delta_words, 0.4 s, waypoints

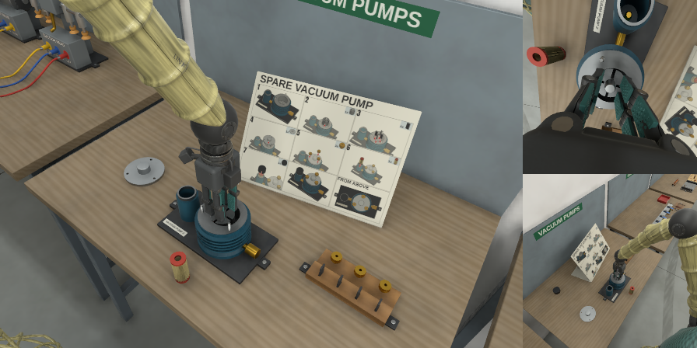R -80 649 559, 0 100 -1, 61 1 79, 30. Base. Camera 1653, 1 70 71, 100 -2 0

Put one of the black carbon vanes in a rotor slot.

R right 26 up 31 near 14 cw 13 close 14 B500500500
